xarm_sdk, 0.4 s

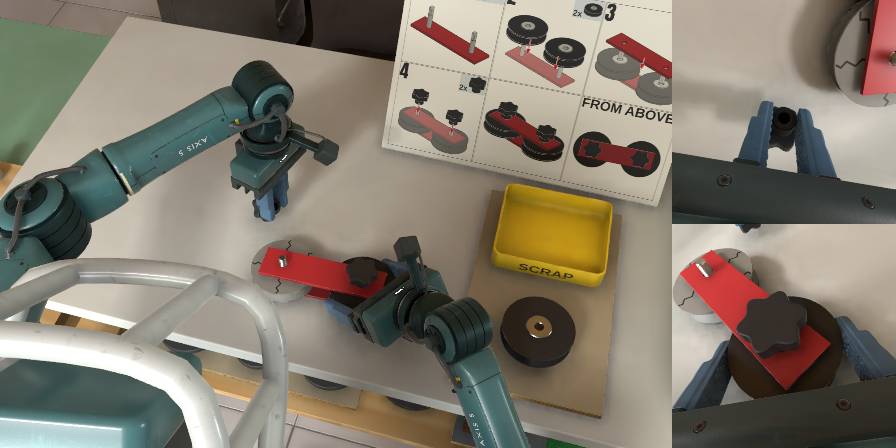R 491 -31 20, 47 68 -57, 82 -57 0, 89. L 578 123 43, -7 1 -100, -96 28 7, 21. Camera -56 -189 922, 57 20 -80, 28 -96 -3
right.set_servo_cartesian([490.8, -31.4, 20.4, -179.8, -55.4, 54.9])
right.set_gripper_position(690)
left.set_servo_cartesian([577.6, 123.2, 43.4, 176.1, -0.6, -106.1])
left.set_gripper_position(161)

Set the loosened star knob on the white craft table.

right.set_servo_cartesian([490.8, -31.4, 20.3, -179.9, -55.4, 54.9])
right.set_gripper_position(626)
left.set_servo_cartesian([580.3, 131.3, 41.1, 179.1, 24.9, -103.5])
left.set_gripper_position(100)
